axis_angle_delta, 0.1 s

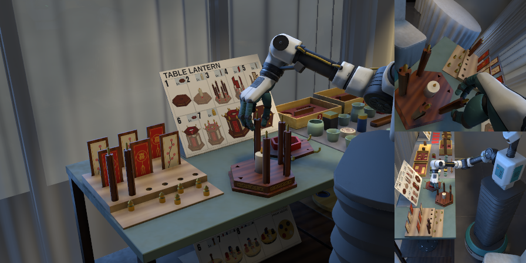R 466 -381 150, -3 2 -100, 56 83 0, 30, tips 14 24 124, 24 69 125, 6 69 125, -10 40 65, -21 39 59. Base. Camera 12 794 611, 46 -82 -36, -88 -47 -5

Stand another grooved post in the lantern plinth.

position: 0.0 -0.1 1.0; gripper: 2.9; index: 0.0 -0.1 0.0; middle: 0.0 0.0 0.0; ring: 0.0 0.0 0.1; little: 0.0 0.0 0.1
base: 0.0 0.0 0.0
